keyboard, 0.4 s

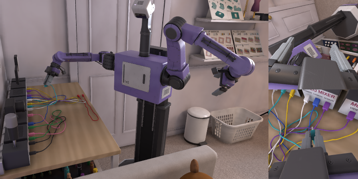R -587 569 1512, -31 79 -53, -86 1 52, 12. L 439 371 1092, -18 67 72, -21 69 -70, 94. Base. Camera 675, 2 36 93, 100 -5 0

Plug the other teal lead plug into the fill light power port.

R> a66 w68 e14 x12
